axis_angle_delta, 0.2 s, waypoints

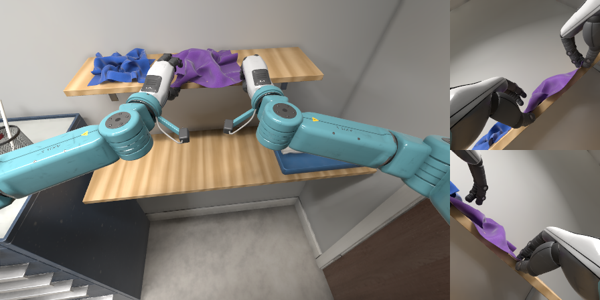R 609 -119 348, 82 0 -57, 57 0 82, 0, tips 15 38 125, 22 51 126, 4 52 126. L 605 58 347, 79 -20 -57, -55 14 -82, 38, tips 16 -35 125, 21 -93 125, 4 -81 126. Base. Camera 124 -9 613, 67 -8 -74, -12 -99 0

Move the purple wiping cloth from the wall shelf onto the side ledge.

right position: 0.0 0.0 -0.2; rotation: 0.09 0.99 -0.07 0.2; gripper: 0.1; thumb: 0.2 2.0 -0.6; index: -0.1 -1.2 -0.5; middle: 0.1 -0.9 -0.4
left position: -0.1 0.0 0.0; rotation: 0.09 0.12 0.99 0.4; gripper: 3.3; thumb: -0.1 -0.5 0.0; index: 0.0 0.1 0.0; middle: 0.0 0.0 0.0
base: 0.0 0.0 0.0
